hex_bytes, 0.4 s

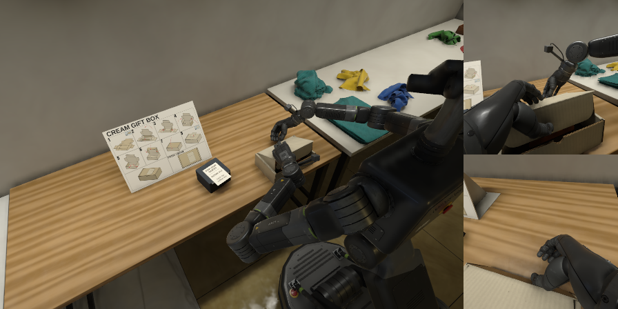R 189 887 952, -38 78 -50, -46 31 83, 37, tips 14 21 125, 21 72 125, 4 73 126, -12 73 121, -28 75 109. L 220 821 793, 30 73 62, 46 46 -76, 53, tips 17 -11 125, 21 -79 126, 4 -79 125, -12 -84 122, -27 -81 109. Base. Camera 943, -3 72 69, 100 4 0

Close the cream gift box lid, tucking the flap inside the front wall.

8008008008008008009358008008008008008008008008008008008008008008007DD8618057C378E7CF96D800800800800800800800800800800800800800800800800800800
